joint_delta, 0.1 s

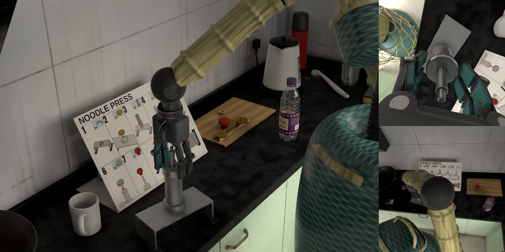R joints 157 -10 55 108 -17 -52 140, 462 256 1007, 1 -1 -100, 96 27 0, 65. Torso joints 500. Base. Camera -529 912 1770, 71 -51 -48, -60 -80 -3

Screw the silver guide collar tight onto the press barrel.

R444534543499411474323500 B500500500
